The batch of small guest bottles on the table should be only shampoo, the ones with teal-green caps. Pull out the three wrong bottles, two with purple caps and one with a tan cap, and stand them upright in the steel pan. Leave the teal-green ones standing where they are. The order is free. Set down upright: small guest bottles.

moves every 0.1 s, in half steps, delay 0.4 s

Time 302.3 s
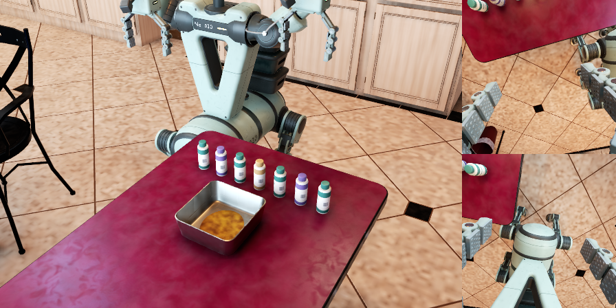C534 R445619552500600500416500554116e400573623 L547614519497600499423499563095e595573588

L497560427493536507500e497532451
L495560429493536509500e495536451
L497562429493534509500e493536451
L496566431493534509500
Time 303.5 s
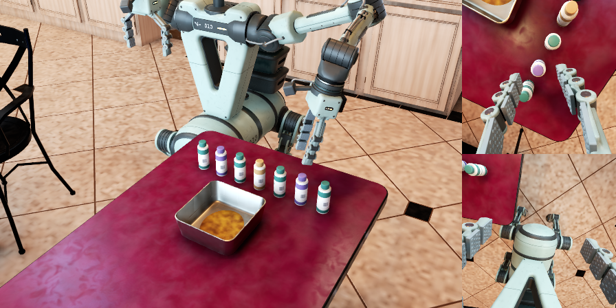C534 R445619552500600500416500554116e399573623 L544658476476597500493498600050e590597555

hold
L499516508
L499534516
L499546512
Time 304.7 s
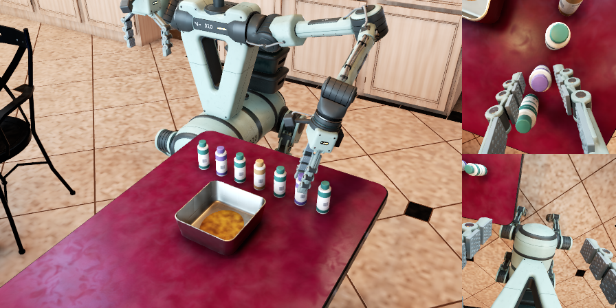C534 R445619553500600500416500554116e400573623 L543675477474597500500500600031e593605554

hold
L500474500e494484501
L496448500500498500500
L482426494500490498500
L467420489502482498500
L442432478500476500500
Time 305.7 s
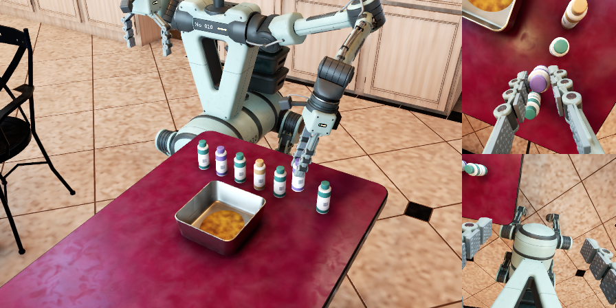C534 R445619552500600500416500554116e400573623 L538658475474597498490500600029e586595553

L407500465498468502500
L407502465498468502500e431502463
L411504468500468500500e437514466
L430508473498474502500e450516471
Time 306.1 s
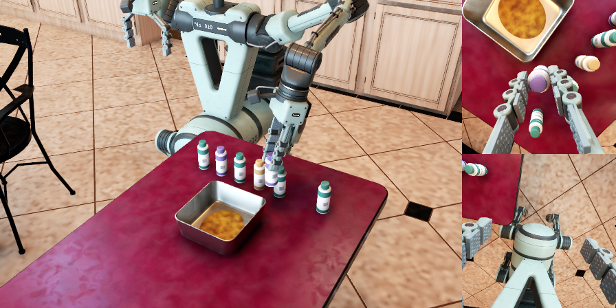C534 R445619552500600500416500554116e400573623 L518653468476597492466500594029e570587547

L454512482498482502500e469514483
L479508490498490502500e487510491
Le498504496
L500500500
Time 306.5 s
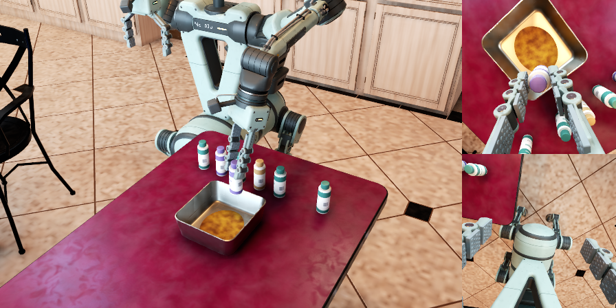C534 R445619552500600500416500554116e400573623 L498654461479597487445499584029e556589540

hold
L500504500
L498520500500498500500
L494540499500494500500
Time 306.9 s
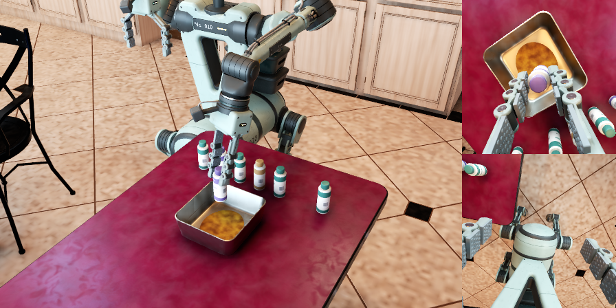C534 R444619552500600500416500554116e400573623 L494656459479597484440500580029e554590539

L494562499500494500500
L496574500500494500500
L500560500
L500536500
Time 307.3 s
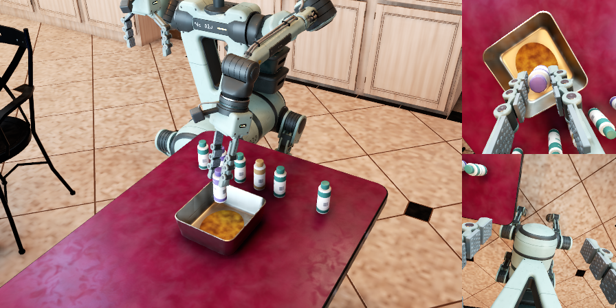C534 R445619553500600500416500554116e400573623 L493659459479597484439500579029e554591538

L500518502
L500512500500500500515
hold
hold
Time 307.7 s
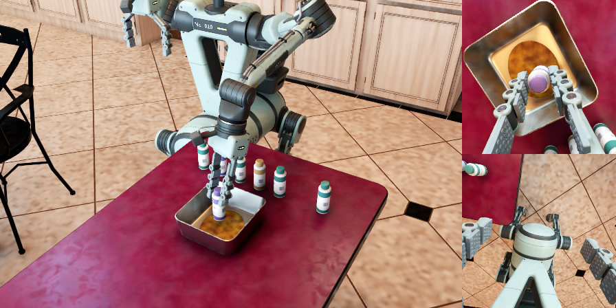C534 R445619552500600500416500554116e400573623 L493672459480597483436500577029e554595536

hold
hold
hold
hold
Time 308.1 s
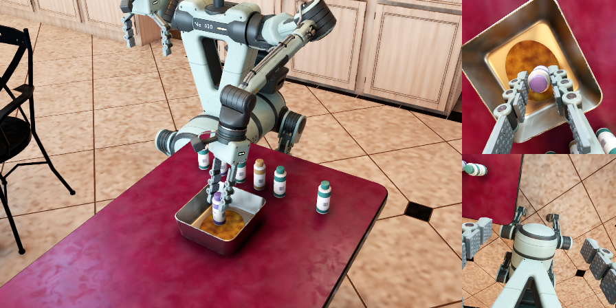C534 R445619553500600500416500554116e400573623 L492674459480597483436500577031e554596536

hold
L502474502
L503450506500502500500
L514444519500510500500
L523454532500518500506
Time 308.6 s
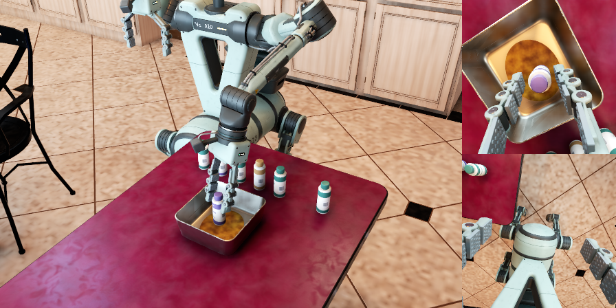C534 R445619552500600500416500554116e400573623 L493674459480597483436500577044e554596536

L530468541500526500500
L532480543500534500500
L534490545502536500500
L536494546502536498500
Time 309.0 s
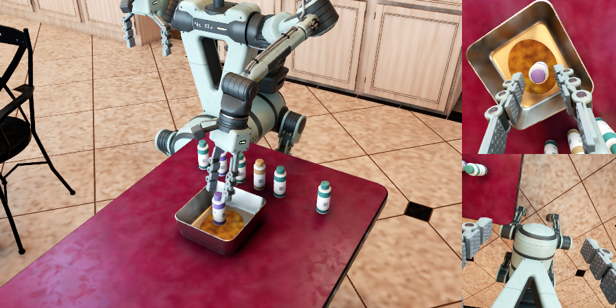C534 R444619553500600500416500554116e400573623 L495665462479597484440500580044e559592540

L536496548502536498500
L534498547500536500500
L536502548500536500500
L536504548502534500500
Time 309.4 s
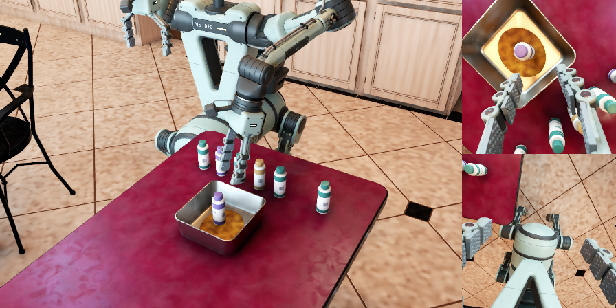C534 R445619552500600500416500554116e400573623 L502661472476596490462500592050e572593544

L536504546502534498500
L534504545502534498500
L530508541502532500500
L523510532502526500500
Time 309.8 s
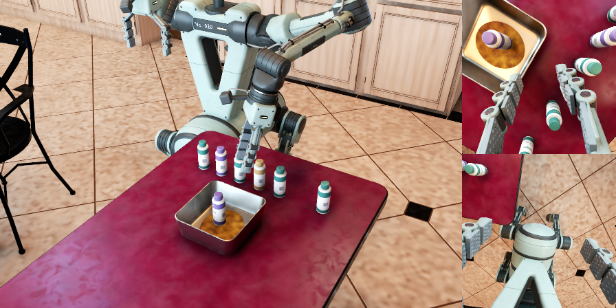C534 R445619552500600500416500554116e400573623 L510660482474596496488501599050e583598549

L512508517500516498500
hold
L500500500
L500500500
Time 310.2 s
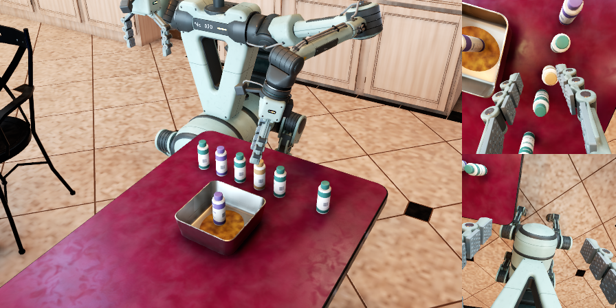C534 R445619553500600500416500554116e400573623 L517662492474596503513500599050e591604553

L500504500
L500520502
L500540504
L500550502
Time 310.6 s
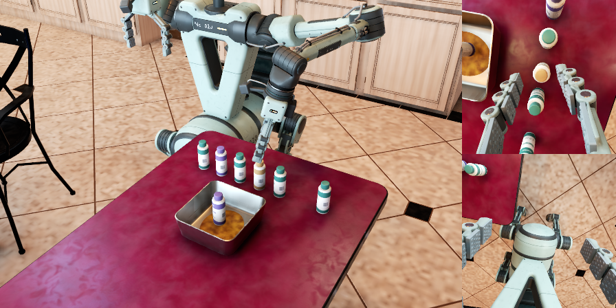C534 R445619552500600500416500554116e400573623 L518662493475597504518500598050e591604553

L500550500502500502473
L502536500
L502522500500500500500
hold
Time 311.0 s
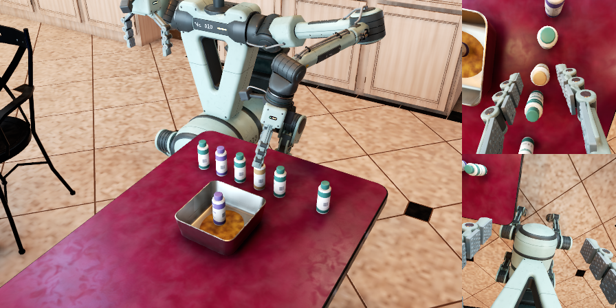C534 R445619552500600500416500554116e400573623 L518670493475597504518500598050e592607553

hold
hold
L500500500
hold
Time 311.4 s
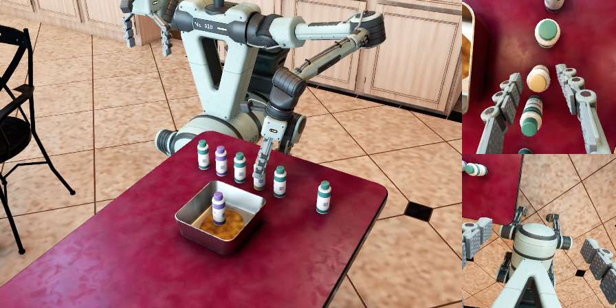C534 R445619552500600500416500554116e400573623 L518675494475597505518500598046e592608552

hold
L500476500
L498452500500498500500
L497440494500492500500
L493440485500484500500
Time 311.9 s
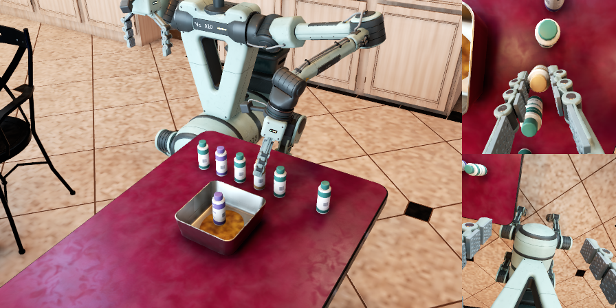C534 R445619552500600500416500554116e400573623 L518675493475597505518500598028e592608552

L490450477500476500500
L487458469500470500500
L484470460500466500500
L482480456500464500500
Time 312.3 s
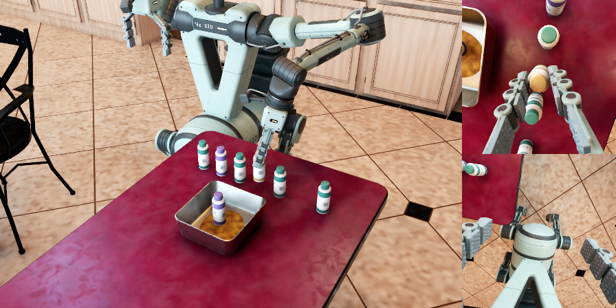C534 R445619553500600500416500554116e400573623 L518665492474597504513500599028e591604553

L480490454498466500500
L480496452498466500500
L481498450500466500500
L479498450500466500500
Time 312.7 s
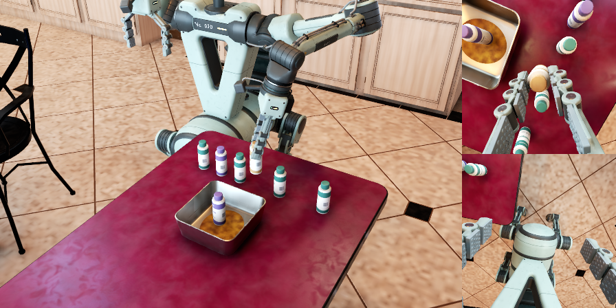C534 R445619553500600500416500554116e400573623 L515657485474597498490499599028e585598551

L479500450498466500500
L480500452498466500500
L482500456498470500500
L485500462498474502500
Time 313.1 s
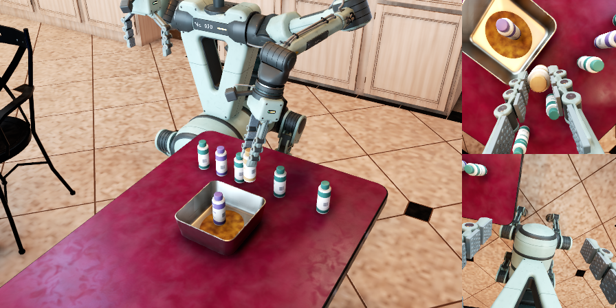C534 R445619552500600500416500554116e400573623 L510656474476597492464499593028e575593546

L492500479
L499500494500496500500
hold
hold
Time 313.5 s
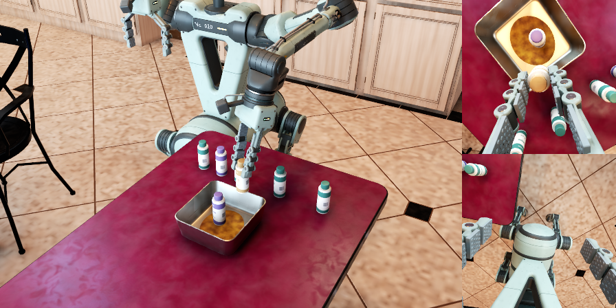C534 R445619552500600500416500554116e400573623 L506656464479597486443500582028e566591543

L500520500
L500544500
L502566500
L502572502
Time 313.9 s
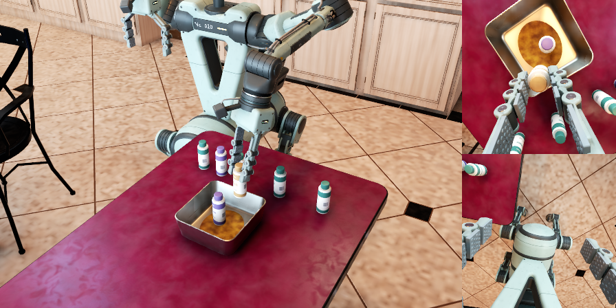C534 R445619552500600500416500554116e400573623 L505656462479597485439500580028e565591542

L500558500
L500538500
L500520500
L500510500500500500516
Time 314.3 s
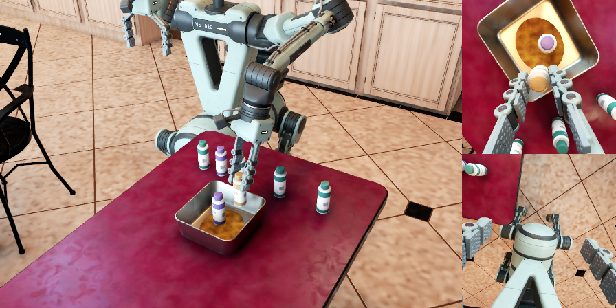C534 R445619552500600500416500554116e400573623 L505667462480597485440500580028e566595541

L500504500
hold
hold
hold
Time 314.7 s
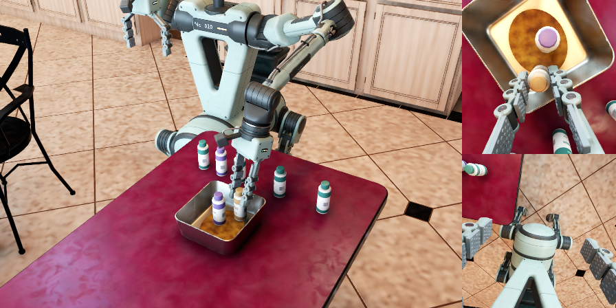C534 R445619552500600500416500554116e400573623 L505674462479597485439500580028e566597540

hold
hold
hold
hold
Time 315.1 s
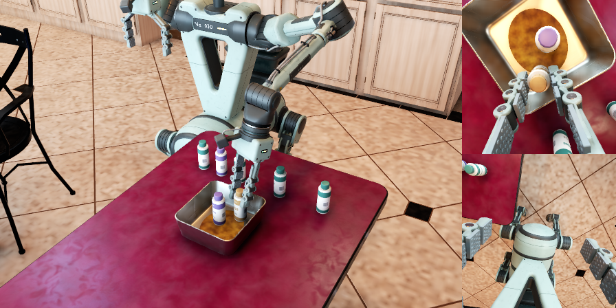C534 R445619552500600500416500554116e400573623 L505675462479597485439500580038e566597540

hold
L500474502e499484508
L499448506
L494438520498510500500
L491446535500520500506
L485466551500528500500
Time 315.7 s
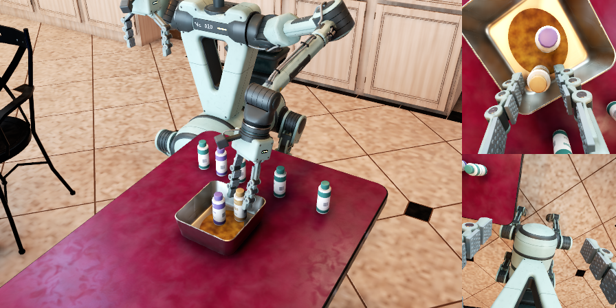C534 R445619552500600500416500554116e400573623 L505674462479597485439499580044e566596540

L482484563500534500500
L482496567502536500500
L482500569502536500500
L482502569502536500500
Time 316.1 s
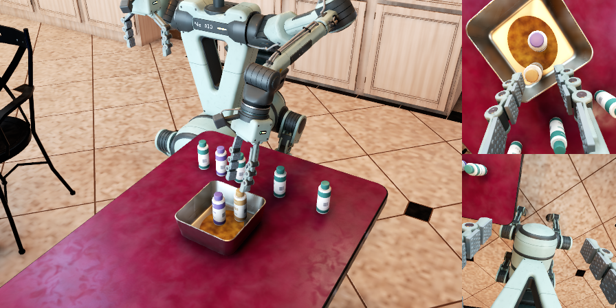C534 R445619552500600500416500554116e400573623 L504662468478597486448500585044e570592544

L482500569500536500500
L484500567500536500500
L484500567502536500500
L482502569502534500500
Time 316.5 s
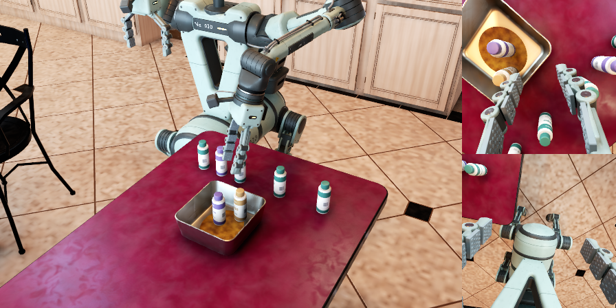C534 R445619552500600500416500554116e400573623 L500661483475597493473500596050e576593547

L482502567502534500500
L485506557502532500500
L488512541502526500500
L494512524
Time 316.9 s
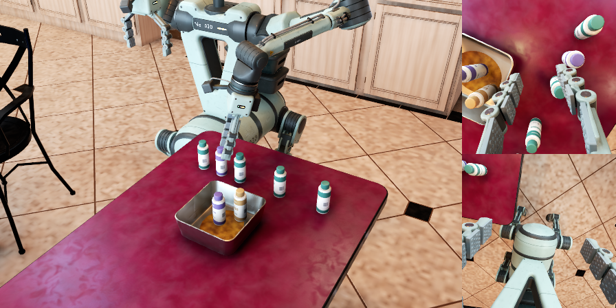C534 R445619552500600500416500554116e400573623 L496661498474597500500500600050e580594549

L499504508500504500500
hold
hold
L498522498
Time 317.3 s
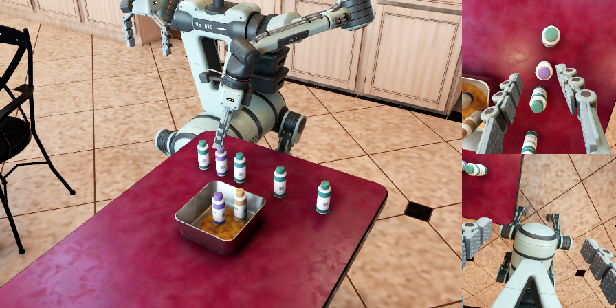C534 R445619552500600500416500554116e400573623 L493662509475597505521500598050e581595549

L498542500
L500550500
L502546500500500500473
L500534500
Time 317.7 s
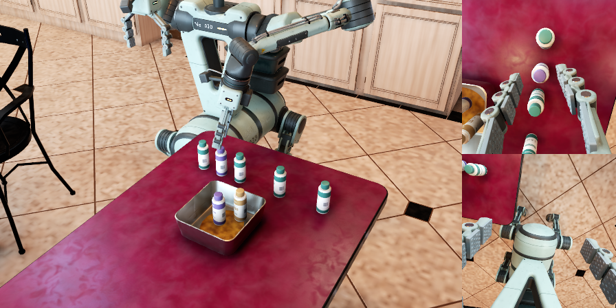C534 R445619553500600500416500554116e400573623 L493663510474597505522500598050e581596549

L500520500
L500510500
hold
hold
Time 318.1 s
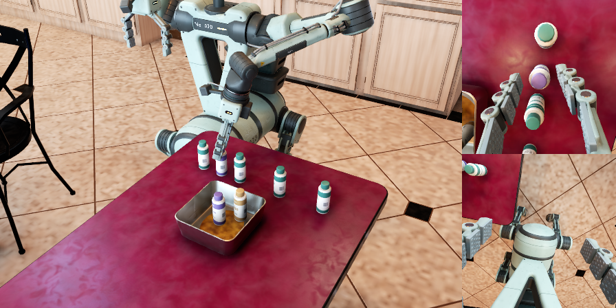C534 R445619552500600500416500554116e400573623 L493673510475597506522500598050e581598547

hold
hold
hold
L500472500
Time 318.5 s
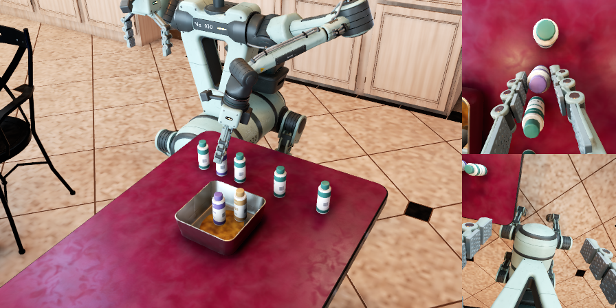C534 R445619552500600500416500554116e400573623 L493675510475597506522500598028e581598547

L500442498500498500500
L499416494500488500500
L498404484500478500500
L496410461502470498500
L492428437502466498500
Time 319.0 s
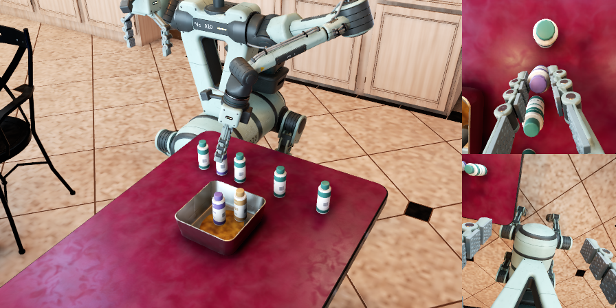C534 R445619552500600500416500554116e400573623 L493671509474597505522500598028e581597548

L488458413500464500500
L487484398498464500500
L488496394498464500500
L488500394498462500500
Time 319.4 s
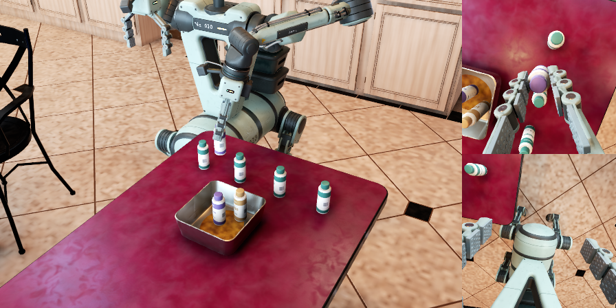C534 R445619553500600500416500554116e400573623 L492652503474597501504499600028e577589550

L488502392498462502500
L488504392496464500500
L488512394496464500500
L487522404496464500500e425540465
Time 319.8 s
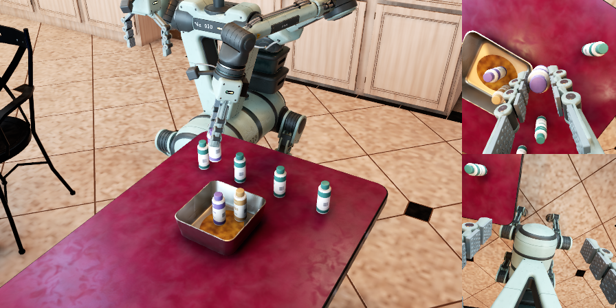C534 R445619552500600500416500554116e400573623 L489648481475597495476499597028e562587544

L492538433498470500500e452540473
L499546466498478500500
L501528486
L502510496498496500500
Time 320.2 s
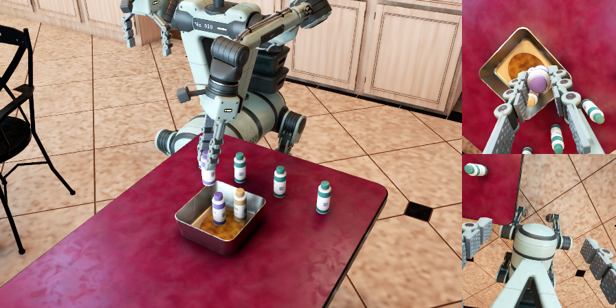C534 R444619553500600500416500554116e400573623 L486649458478597488451499587028e544592536

hold
hold
L500522500
L500544500
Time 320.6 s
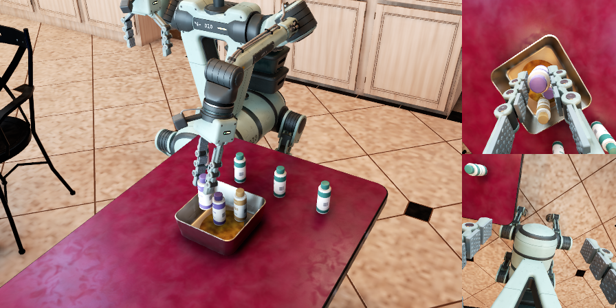C534 R445619552500600500416500554116e399573623 L486656451479597484439500580028e542596534

L502566500
L502572502
L500560500
L500538500
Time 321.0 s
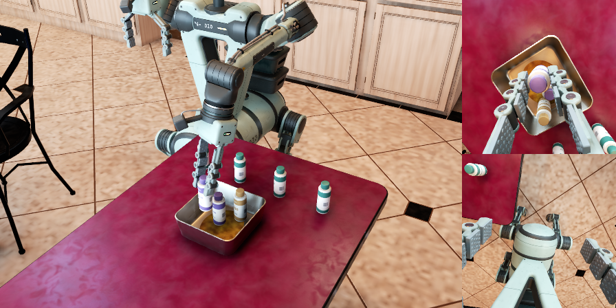C534 R445619553500600500416500554116e399573623 L486659451480597484439500579028e542597534

L500518500
L500510500500500500516
hold
hold
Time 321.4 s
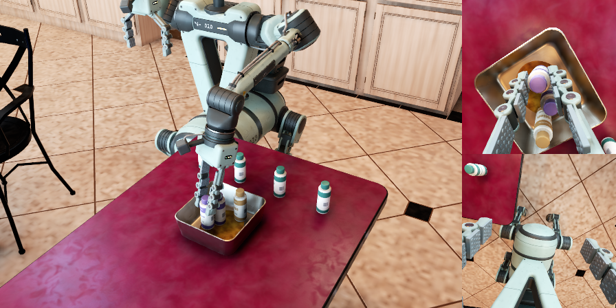C534 R445619552500600500416500554116e399573623 L486673451480597484439500579028e544602532

hold
hold
hold
hold
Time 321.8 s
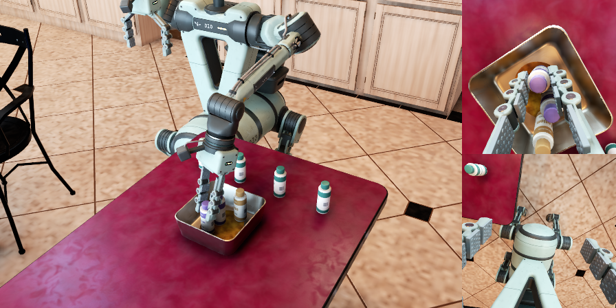C534 R445619553500600500416500554116e399573623 L486674451480597484439500579028e544602532

hold
L500480500
L500456500
L500434502
